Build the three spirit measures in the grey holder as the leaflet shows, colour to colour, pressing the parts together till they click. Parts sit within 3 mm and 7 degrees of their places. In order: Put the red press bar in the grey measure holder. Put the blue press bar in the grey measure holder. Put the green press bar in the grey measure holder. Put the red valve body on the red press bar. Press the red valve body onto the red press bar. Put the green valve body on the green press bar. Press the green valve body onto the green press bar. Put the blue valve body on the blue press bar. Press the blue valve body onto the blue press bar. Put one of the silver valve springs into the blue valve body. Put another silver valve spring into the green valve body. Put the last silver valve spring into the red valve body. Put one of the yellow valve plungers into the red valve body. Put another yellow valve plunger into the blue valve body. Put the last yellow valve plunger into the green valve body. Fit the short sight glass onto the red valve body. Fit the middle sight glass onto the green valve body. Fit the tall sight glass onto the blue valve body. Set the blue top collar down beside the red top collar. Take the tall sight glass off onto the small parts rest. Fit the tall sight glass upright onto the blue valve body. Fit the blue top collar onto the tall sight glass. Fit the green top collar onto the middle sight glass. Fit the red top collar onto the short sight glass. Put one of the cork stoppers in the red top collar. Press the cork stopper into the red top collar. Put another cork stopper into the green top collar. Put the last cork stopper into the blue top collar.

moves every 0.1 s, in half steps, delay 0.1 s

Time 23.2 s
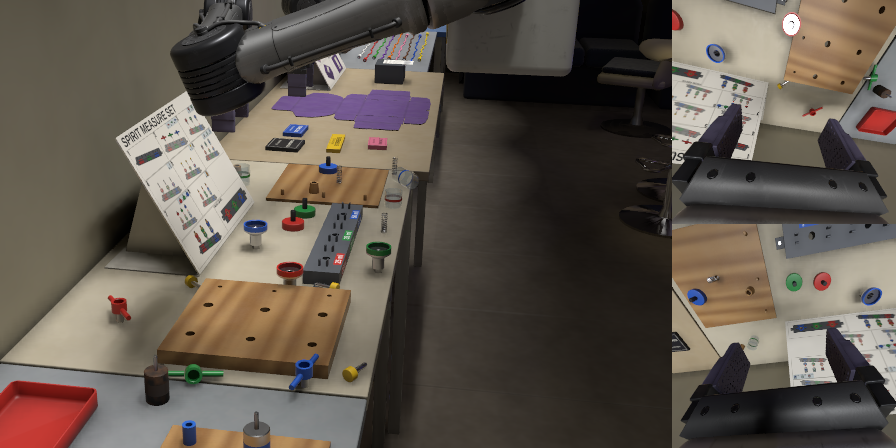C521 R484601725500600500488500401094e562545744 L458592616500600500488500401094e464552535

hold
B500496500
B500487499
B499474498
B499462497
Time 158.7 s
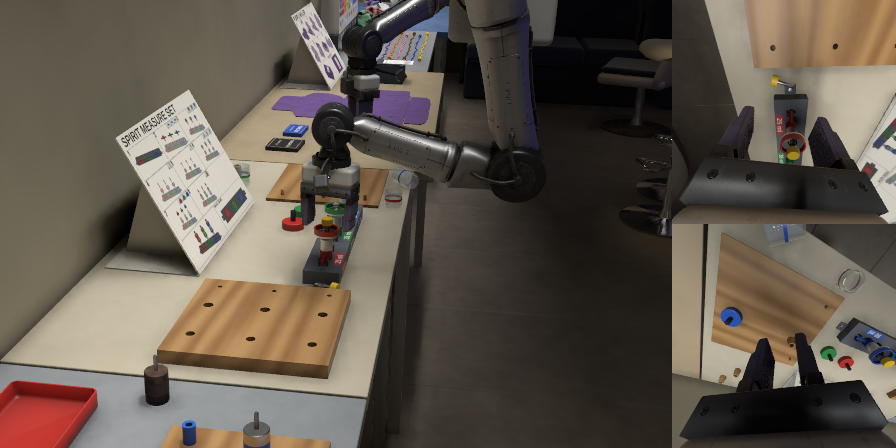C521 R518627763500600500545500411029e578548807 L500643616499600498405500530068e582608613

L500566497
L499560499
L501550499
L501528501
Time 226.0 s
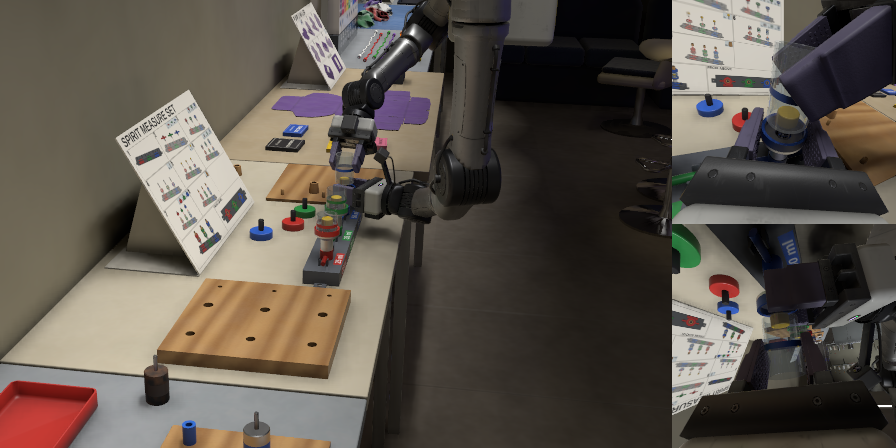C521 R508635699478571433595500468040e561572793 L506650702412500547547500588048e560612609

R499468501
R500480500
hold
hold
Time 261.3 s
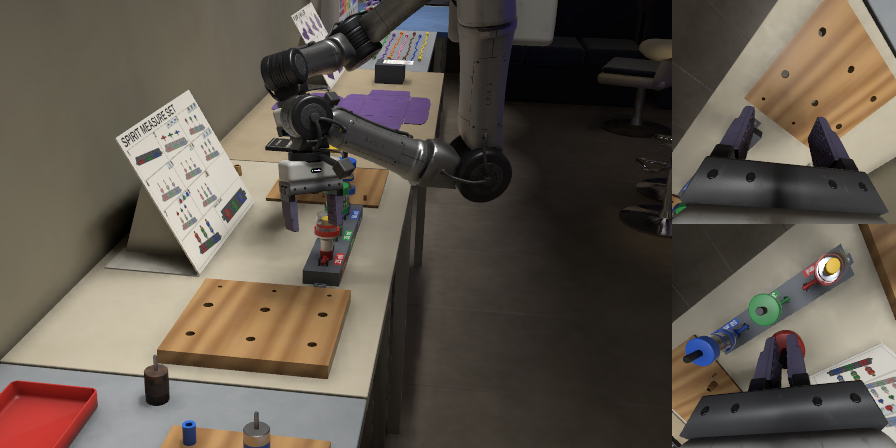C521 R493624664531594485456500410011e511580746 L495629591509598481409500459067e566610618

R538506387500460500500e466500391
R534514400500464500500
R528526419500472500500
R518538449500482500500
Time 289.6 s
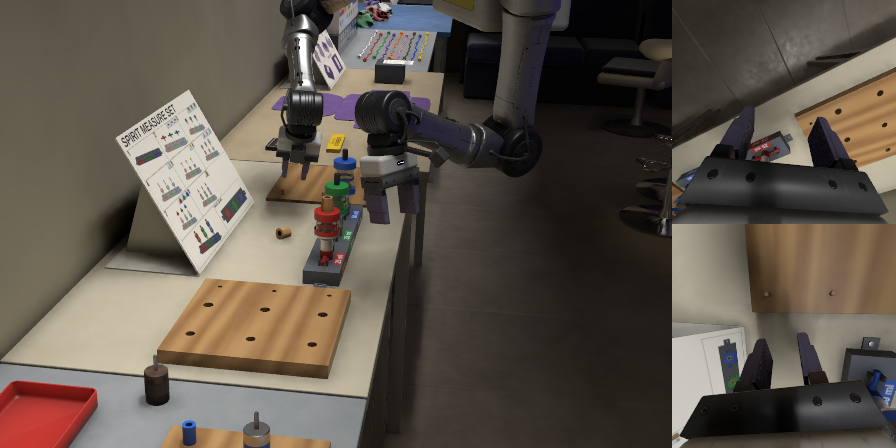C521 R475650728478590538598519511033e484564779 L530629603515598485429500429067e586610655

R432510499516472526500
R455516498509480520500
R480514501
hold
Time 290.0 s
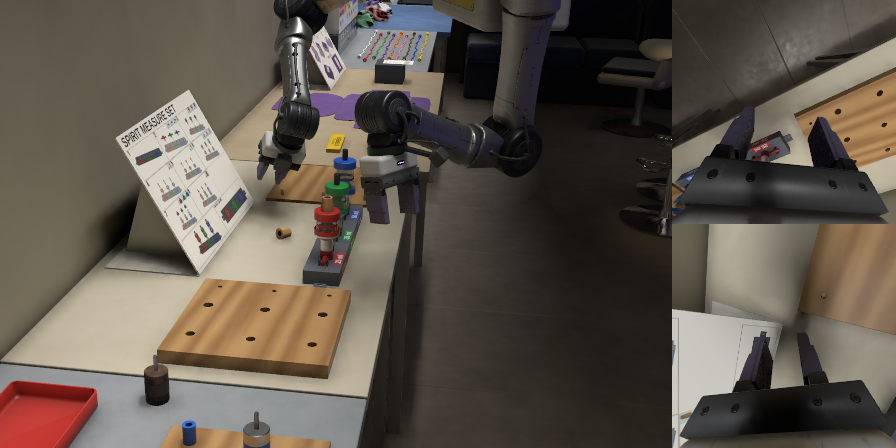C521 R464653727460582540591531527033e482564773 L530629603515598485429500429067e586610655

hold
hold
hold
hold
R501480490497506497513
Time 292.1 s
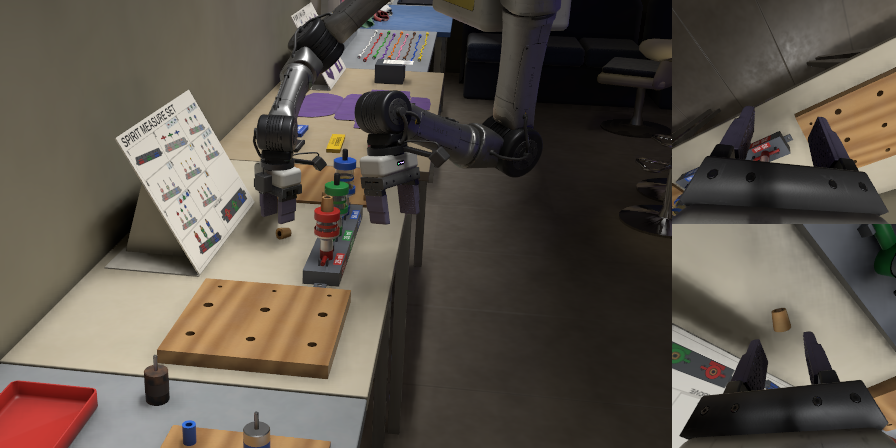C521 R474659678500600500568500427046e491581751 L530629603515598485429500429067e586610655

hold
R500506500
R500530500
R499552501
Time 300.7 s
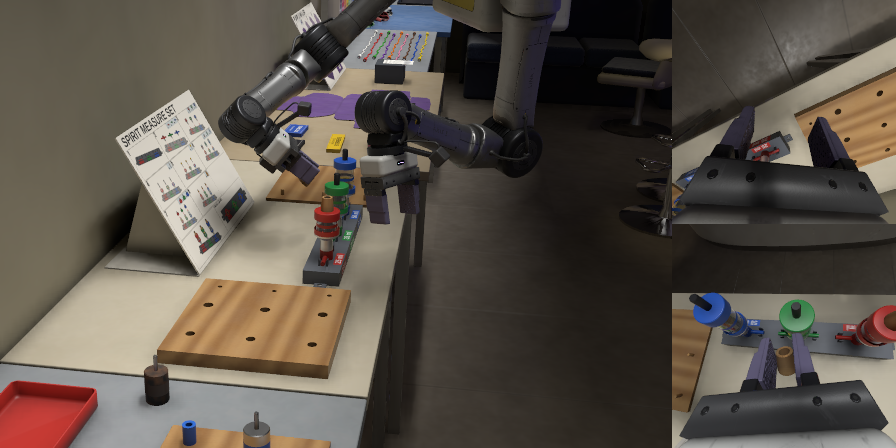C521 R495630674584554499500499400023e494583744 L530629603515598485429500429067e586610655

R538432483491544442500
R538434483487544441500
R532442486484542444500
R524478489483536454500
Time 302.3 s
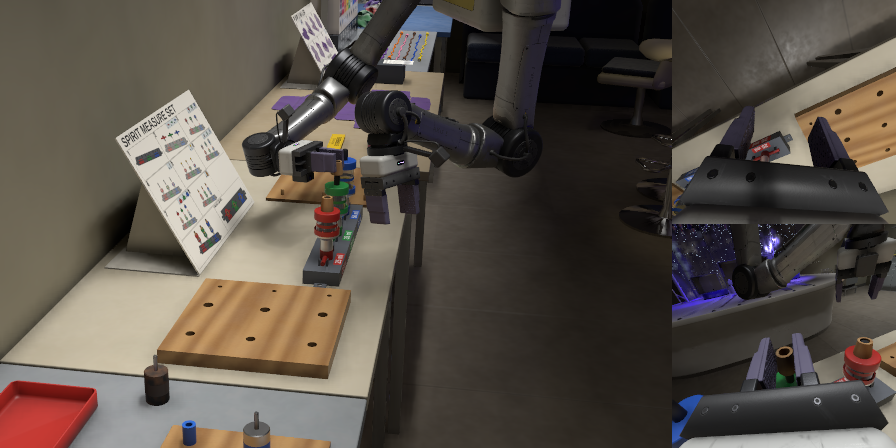C521 R505626669588492453452499412023e512598750 L530629603515598485429500429067e586610655

R500524500
R500518500
R500512500
R500510500
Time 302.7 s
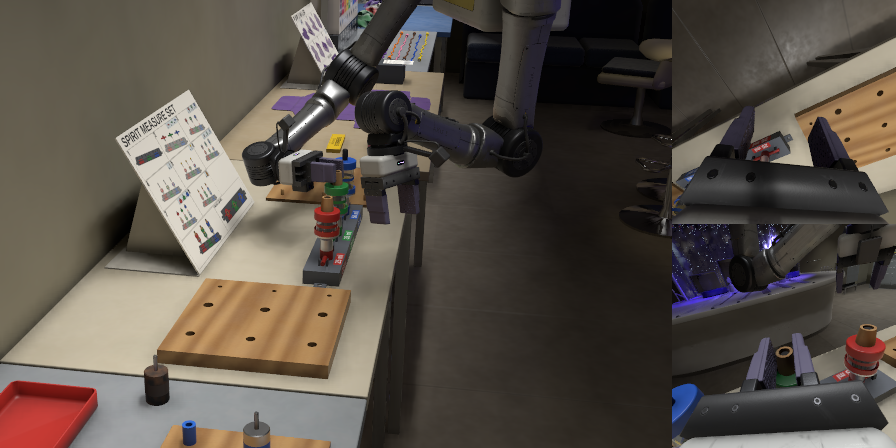C521 R505630669588492453453499412023e512598747 L530629603515598485429500429067e586610655

R500512503
R501512501
hold
hold
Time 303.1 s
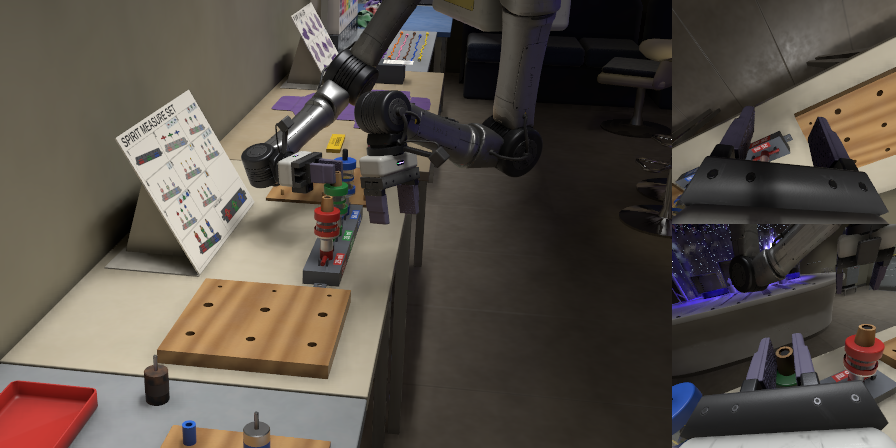C521 R505630669588491453453499412023e512598747 L530629603515598485429500429067e586610655

hold
R503506503
R503500503501500501517
hold
hold
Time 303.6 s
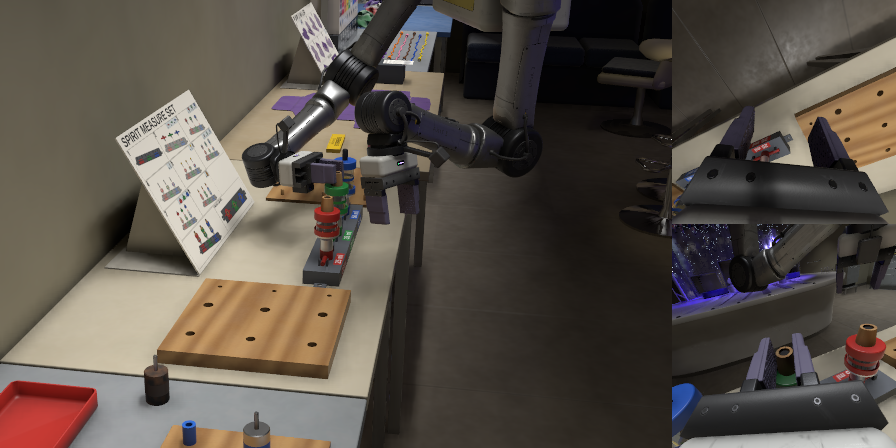C521 R505630669588491453453500412023e512598747 L530630603515598485429500429067e586610655

hold
hold
hold
hold
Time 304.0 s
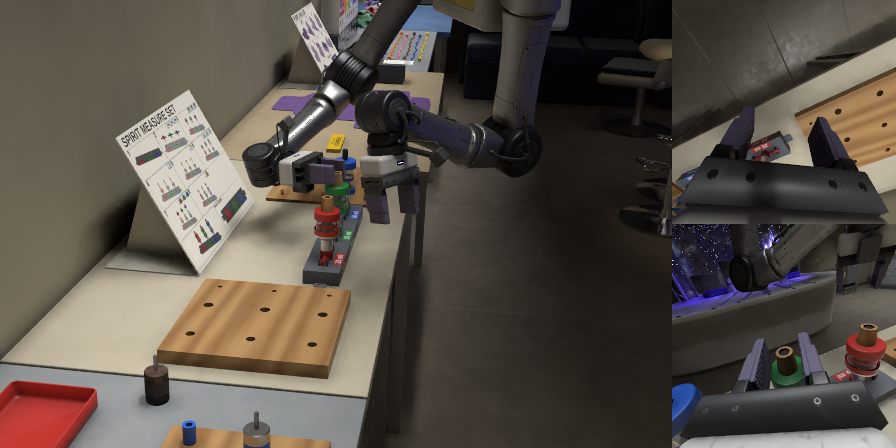C521 R505630669588492453453500412040e512598747 L530629603515598485429500429067e586610655

hold
R497472506500500503507
R491448516504500507500
R472456550512500519500e475480578
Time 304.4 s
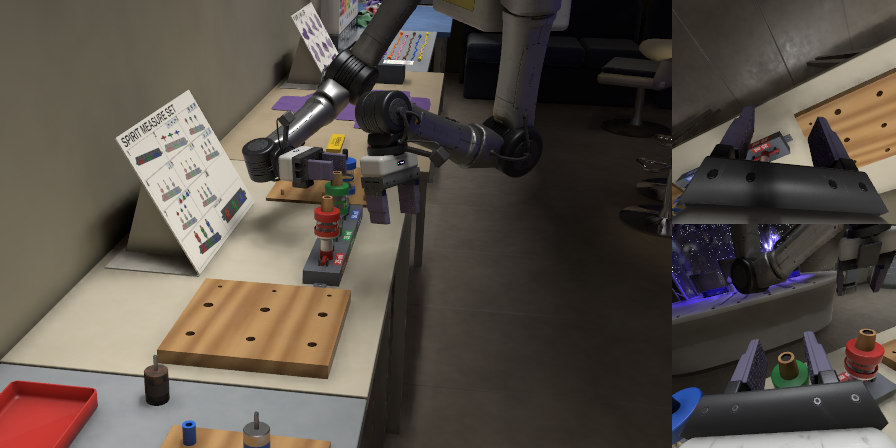C521 R505624671588495453453500412047e511598752 L530629603515598485429500429067e586610655

R453476585516500532500
R441500603521500539500
R439520608524500542500
R439530608524500542500
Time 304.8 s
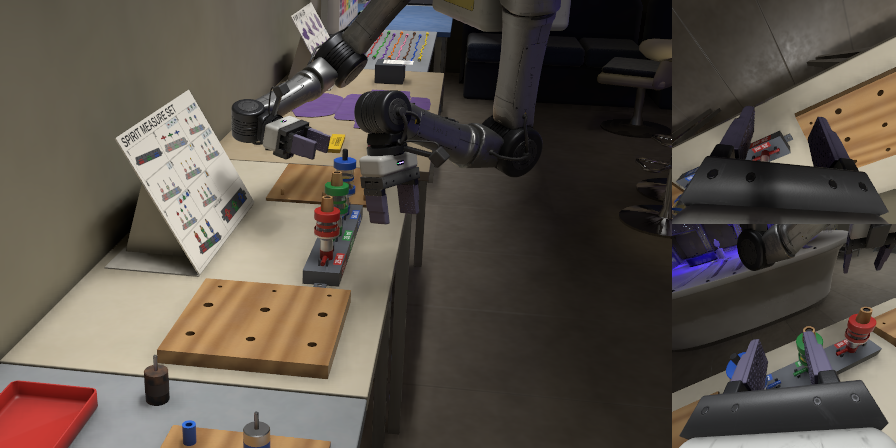C521 R493624691585526454453500412047e504590773 L530629603515598485429500429067e586610655

R438530609524500542500
R437530611522500543500
R435530609522500543500
R435530609524500542500
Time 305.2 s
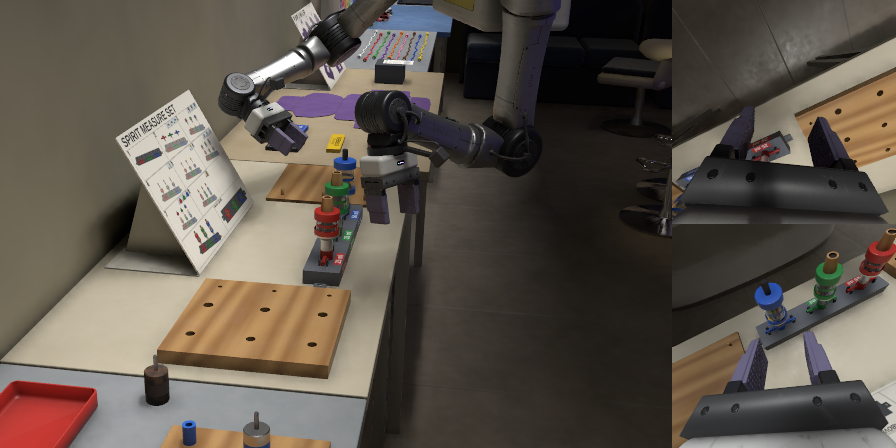C521 R479630715571559461452499412047e502581789 L530629603515598485429500429067e586610655

R435528609524500542500
R434526611524500542500e500456558
R434526611522500543500
R432526612524500545500
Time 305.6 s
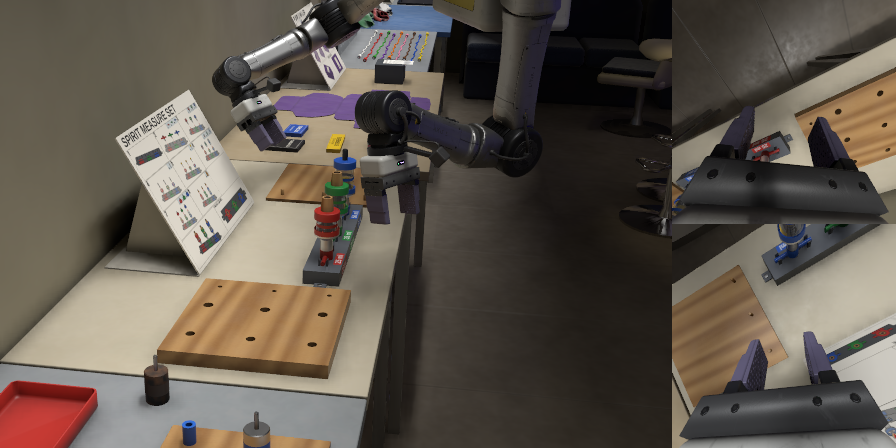C521 R464636739548584474452499412047e502572801 L530629603515598485429500429067e586610655

R434526611525500543500
R434526611524500542500
R432524612522500543500
R434522611524500545500
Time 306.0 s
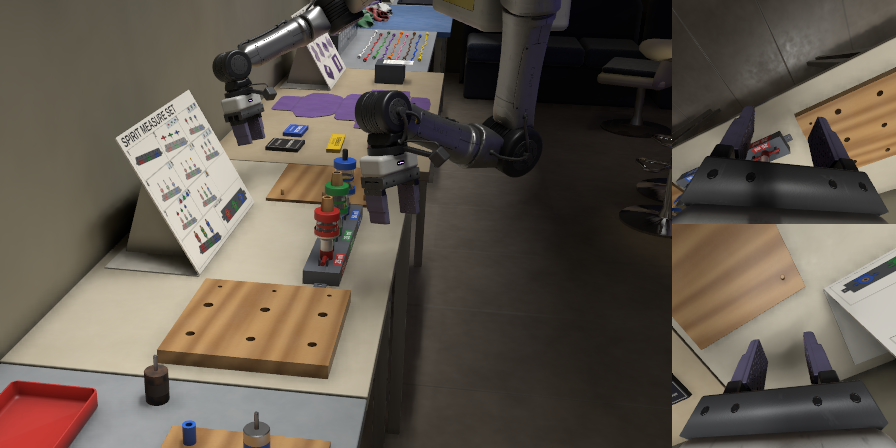C521 R450642764518598490453500412047e505566810 L530629603515598485429500429067e586610655

R434522611525500543500
R432522612524502542500e510484521
R434524608522502543500
R442532596521500539500
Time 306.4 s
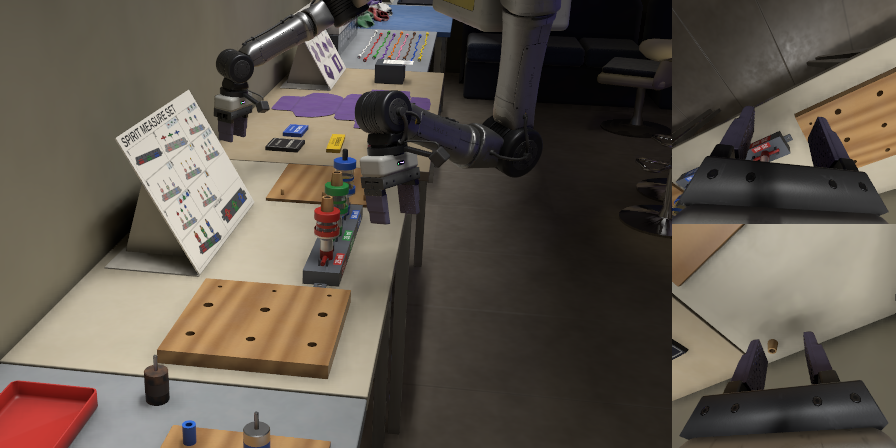C521 R435646788486599508452500412047e508564814 L530629603515598485429500429067e586610655

R454540578518500531500
R472548547510500521500
R485548522
R496532504502500504500
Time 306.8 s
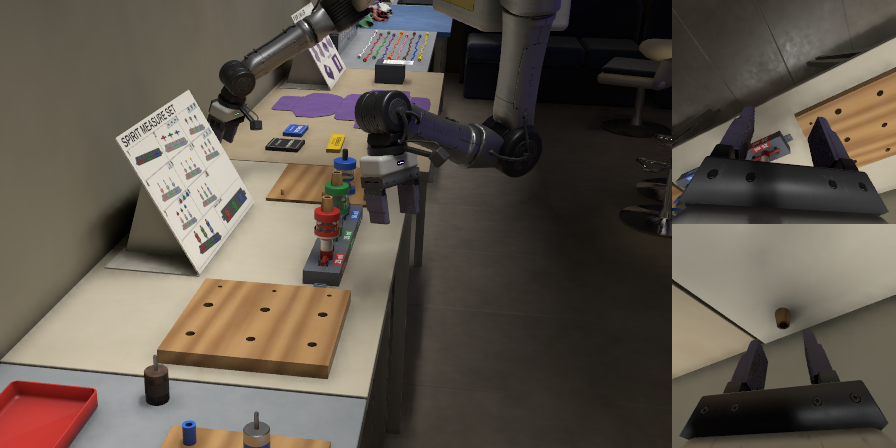C521 R428655800471594516453500412047e508568811 L530629603515598485429500429067e586610655

hold
hold
hold
R494520503
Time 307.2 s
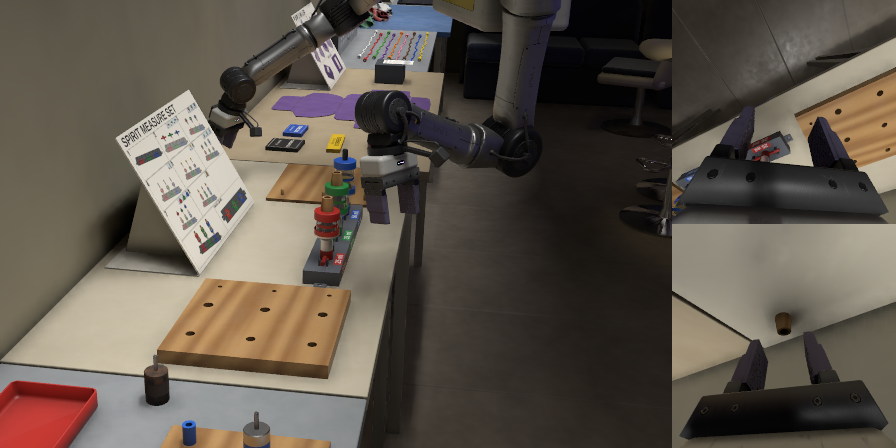C521 R428657800470594516453500412047e508569810 L530629603515598485429500429067e586610655

R489538506
R487542502
R487538505
R489530506
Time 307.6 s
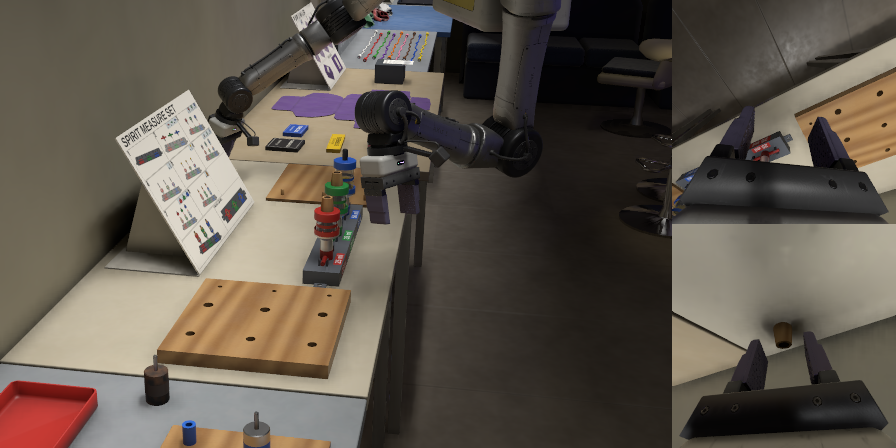C521 R425665801470594516453500412047e505574802 L530629603515598485429500429067e586610655

R493522504
R496512502
hold
hold
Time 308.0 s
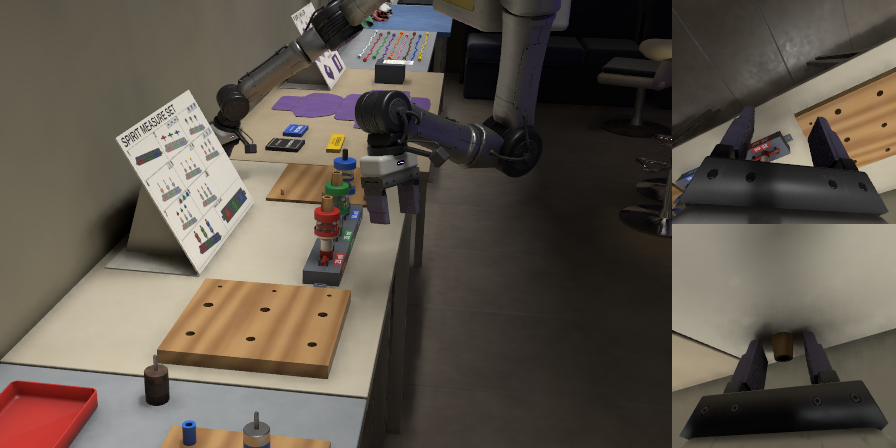C521 R424668802470594516453500412047e503576798 L530629603515598485429500429067e586610655

R500500500500500500460
R500500500500500500460
R500500500500500500460
R500500500500500500460
hold
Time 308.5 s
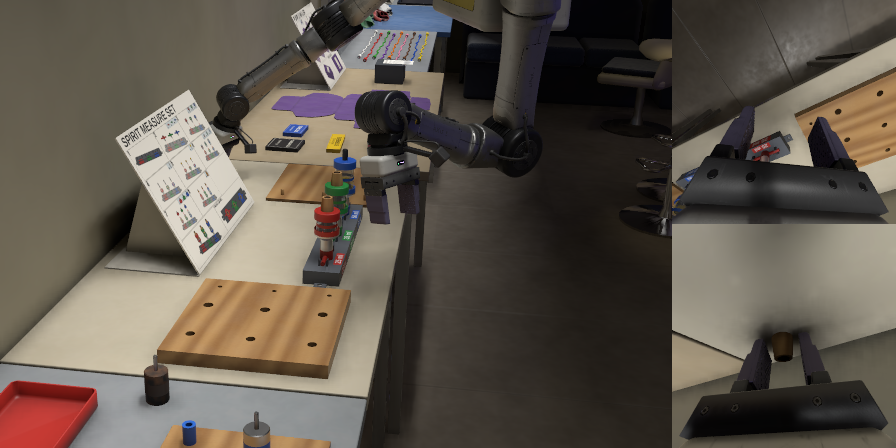C521 R424668802470594516453500412028e503576798 L530629603515598485429500429067e586610655

hold
hold
hold
R508474491
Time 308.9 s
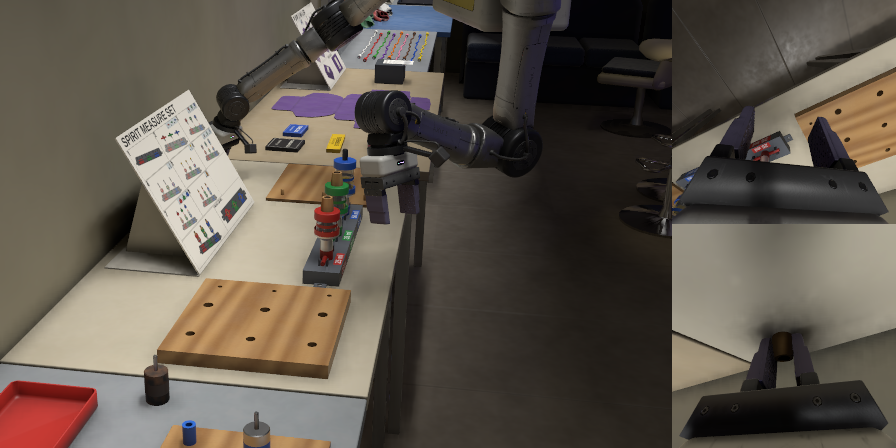C521 R424668802470594516453500412022e503576798 L530629603515598485429500429067e586610655

R518448478500496500500
R538440457500490500500e532460571
R559444429499486499500e534462566
R573450412499484499500e533470553
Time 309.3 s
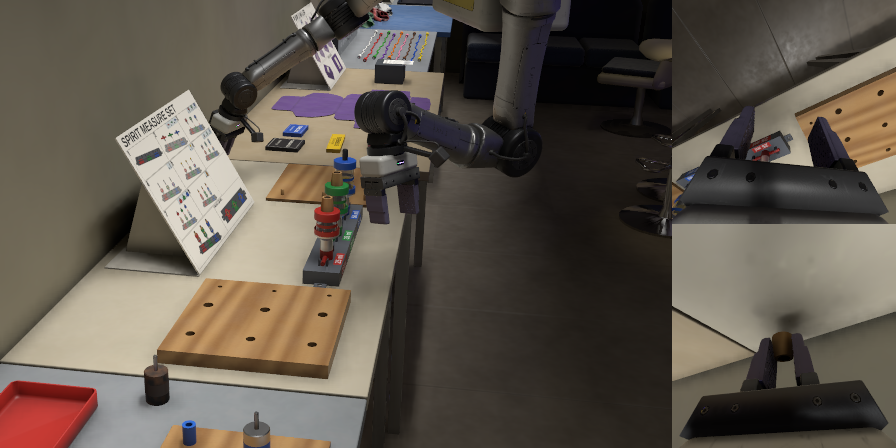C521 R432656792468594514458500409022e509569812 L530629603515598485429500429067e586610655

R575456406500482500500
R575458406500482500500
R577458407499482499500
R575458409499482499500
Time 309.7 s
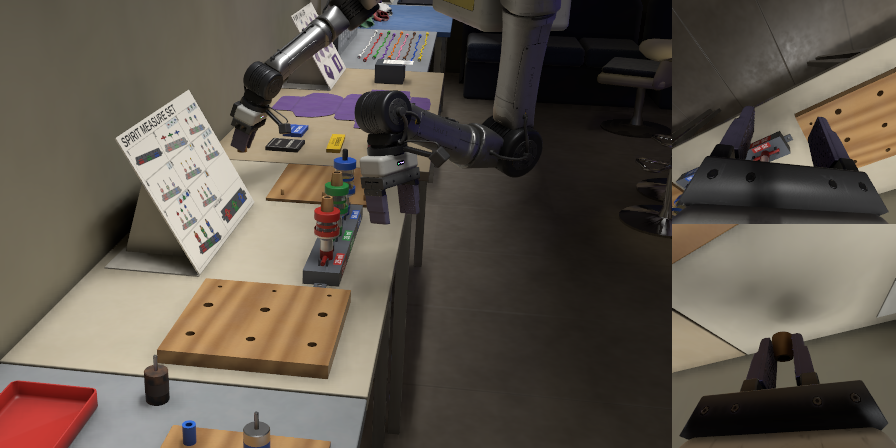C521 R448647772467594510471500404022e515565818 L530629603515598485429500429067e586610655

R575460409500482500500
R575460406501480499500e498504496
R577458405500480497500
R572456406499482499500
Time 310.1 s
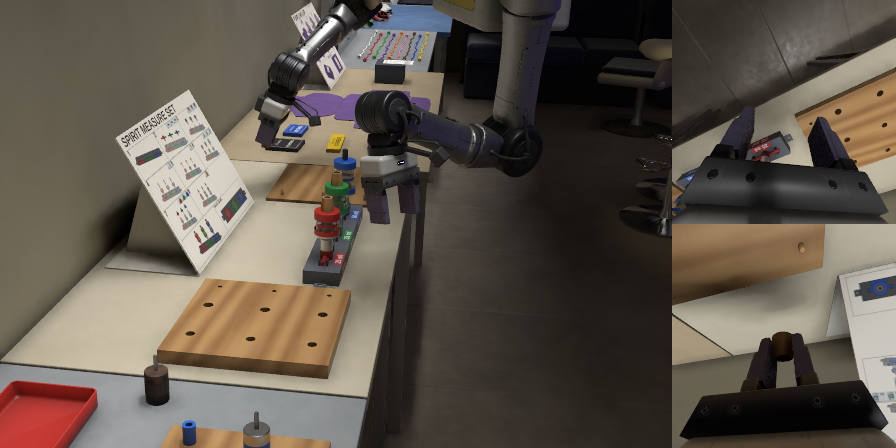C521 R464637752466594505485500401022e516566818 L530629603515598485429500429067e586610655

R575458406500482500500
R575460406500482500500
R574460407500482500500e483534459
R574458410500482500500e479536450
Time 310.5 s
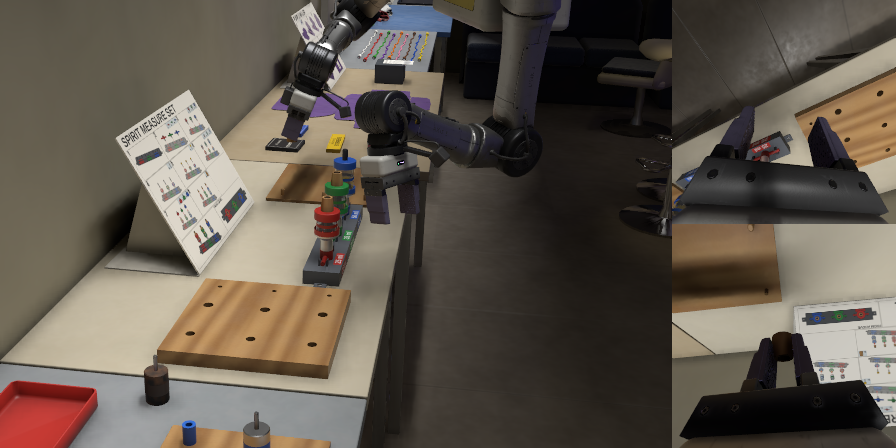C521 R481628732465594501498500400022e514573811 L530629603515598485429500429067e586610655

R573456409500482500500e480542440
R574458407500482500500e481548427
R574460407500482500500e482550417
R571472413501484499500e486548413
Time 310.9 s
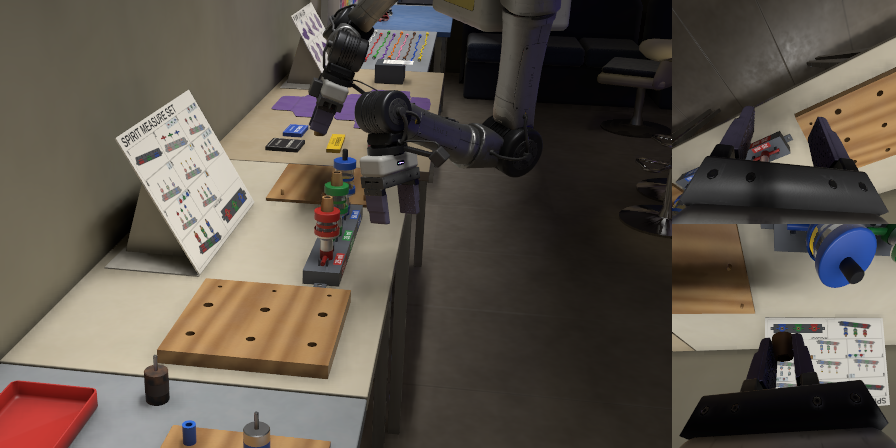C521 R497619712465594496512500401022e509583796 L530629603515598485429500429067e586610655

R563488425501486499500e495544418
R544514448500490500500e506532448
R522534474499494499500e509518479
R508526491
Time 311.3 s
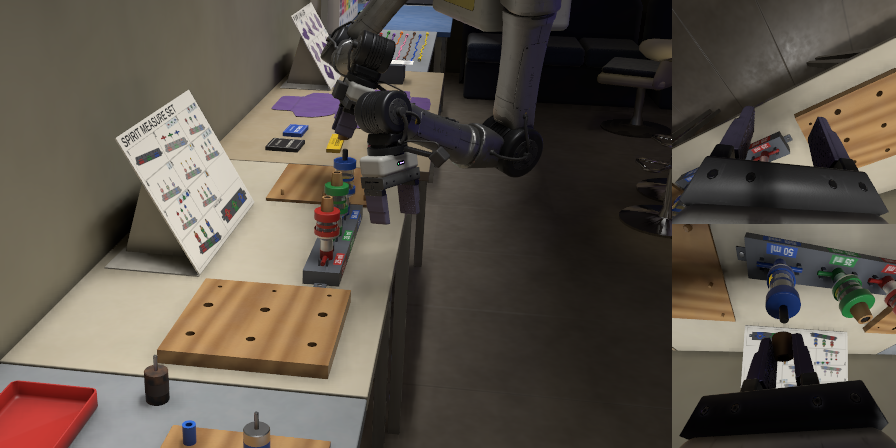C521 R507621700466594493520500402022e510590783 L530629603515598485429500429067e586610655

R501510499
hold
hold
R499508501499500501500
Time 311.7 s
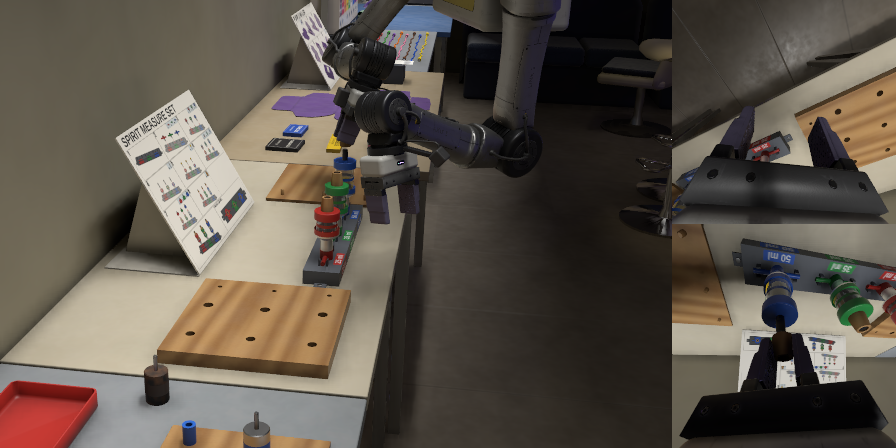C521 R507622700467594493520500402022e510590783 L530629603515598485429500429067e586610655

R500516503
R501522501
R500524500
R500526500
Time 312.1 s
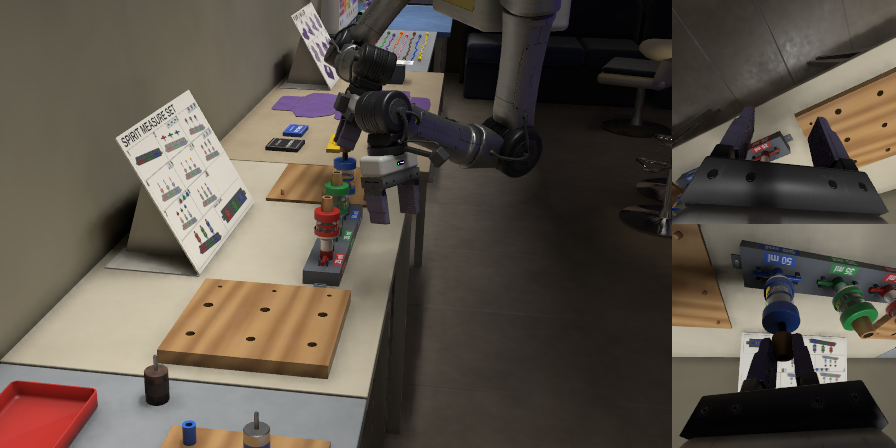C521 R507627700466594492520499402022e512591784 L530629603515598485429500429067e586610655

R500524500
R499520501
R497516500
R499516499
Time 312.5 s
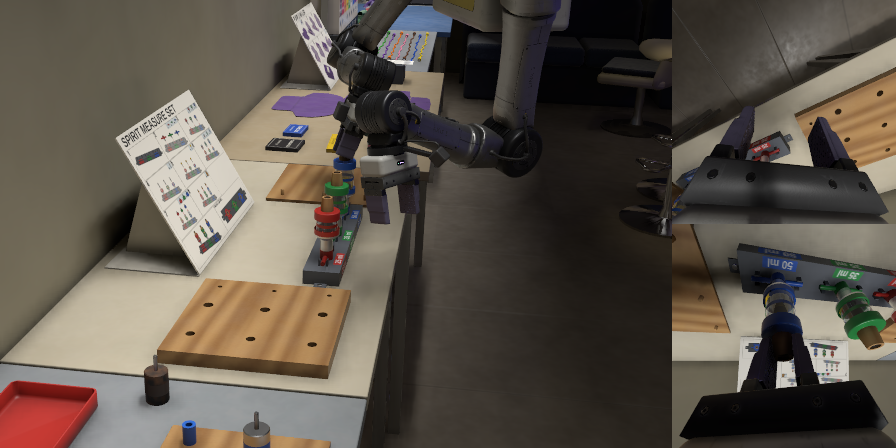C521 R507630700466594492520499402022e513592785 L530629603515598485429500429067e586610655

R500518500
R501518501
R501518501
hold
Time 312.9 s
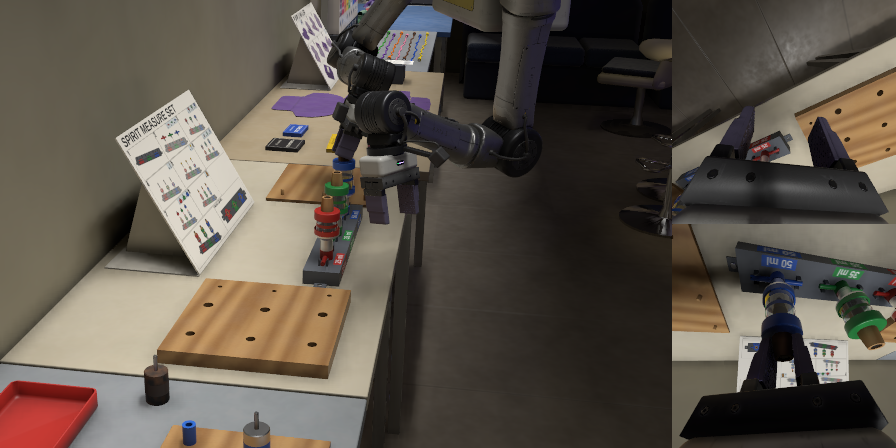C521 R507630700465593492520499402022e513592785 L529630603515598485429500429067e586610655

hold
R503508503
R506502503501500499517
R504500501
hold
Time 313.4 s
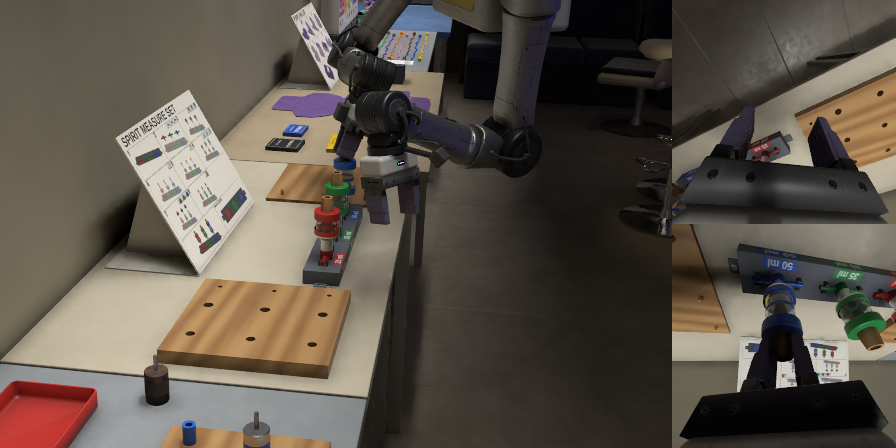C521 R507630700466594492520499402022e513592785 L530629603515598485429500429067e586610655

R500500500500500500500
hold
hold
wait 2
R497478506500500497500 L500500500500500500527
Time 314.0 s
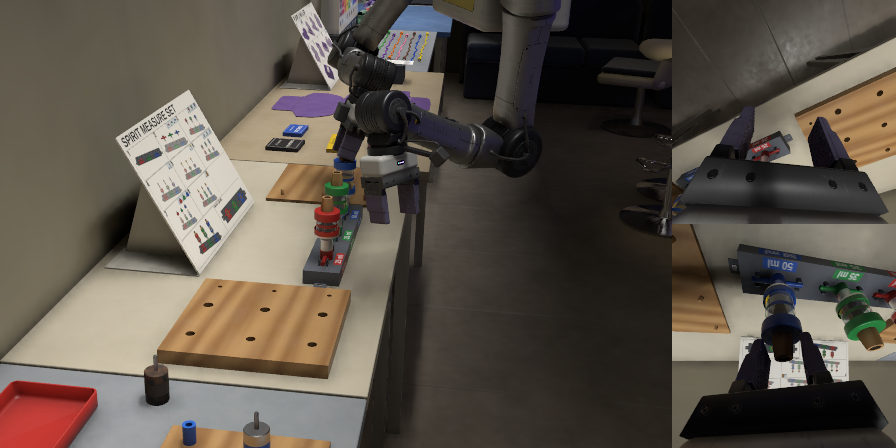C521 R507630700466594492520499402039e513592785 L530629603515598485429500429067e586610655

R492456512501500493540e480482506
R480440527504500484540e469468518
R470432543506500476540e466458533
R465432558508500469540e467450543
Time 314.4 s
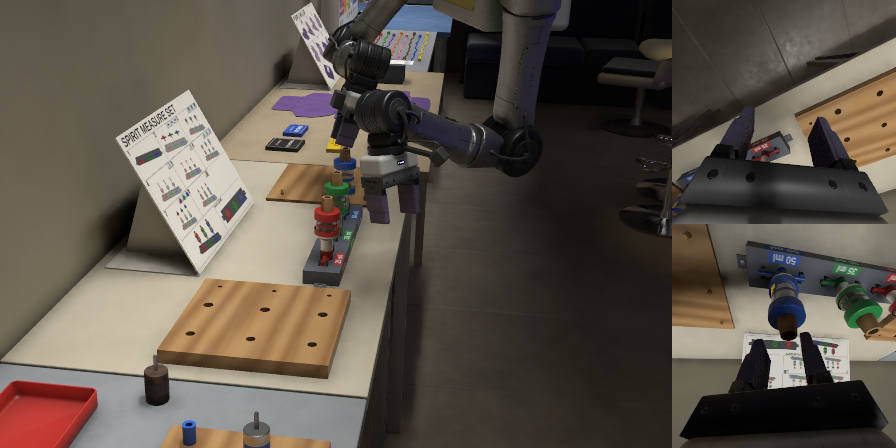C521 R505620705474596494520499402041e508586789 L530629603515598485429500429072e586610655

R462440560508500466540
R467452552506500470540
R476466537505500477500
R488482519504500487500
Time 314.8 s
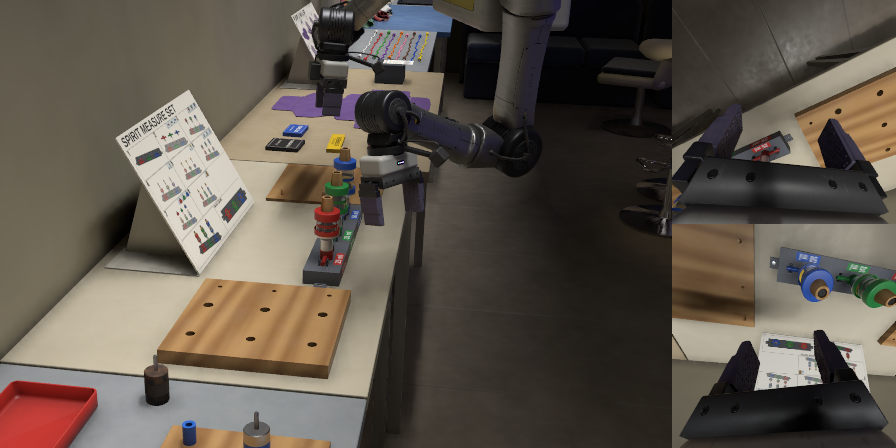C521 R497608716496600499520499402077e503576798 L530629603515598485429500429094e586610655

R496494507
hold
hold
hold
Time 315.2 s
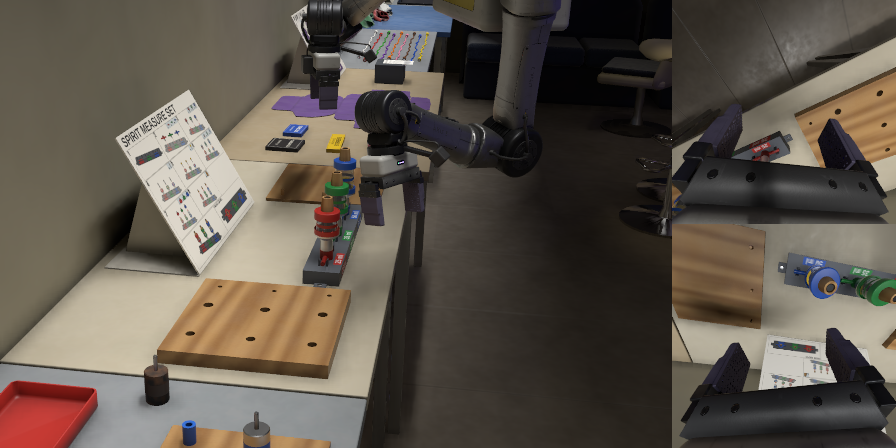C521 R496607718500600500520500402094e503575798 L530629603515598485429500429094e586610655

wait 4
L500500503
hold
hold
hold
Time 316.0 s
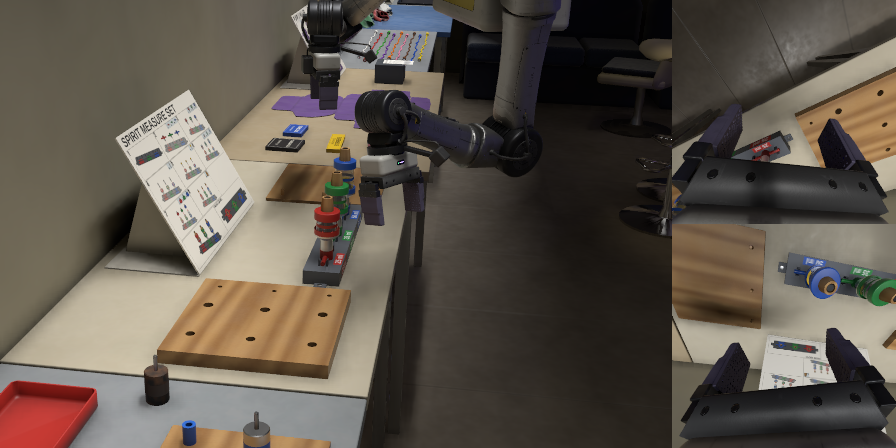C521 R496607718500600500520500402094e503575798 L530629604515598485429500429094e586610655

hold
hold
hold
hold
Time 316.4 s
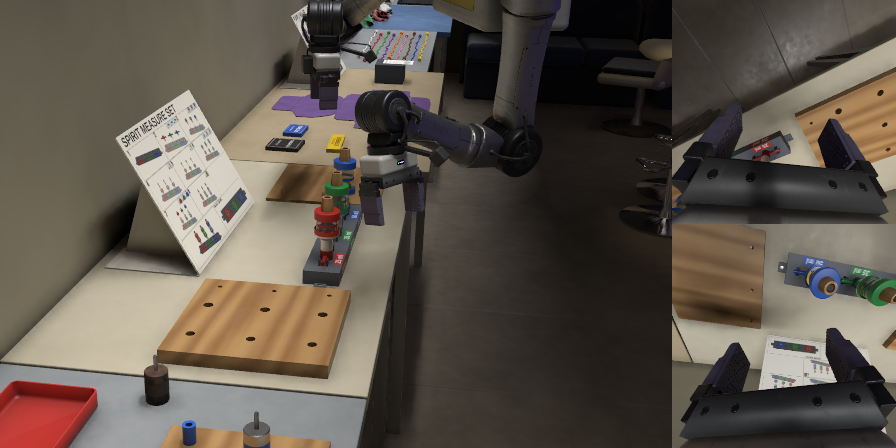C521 R496607718500600500520500402094e503575798 L530629604515598485429500429094e586610655

hold
hold
hold
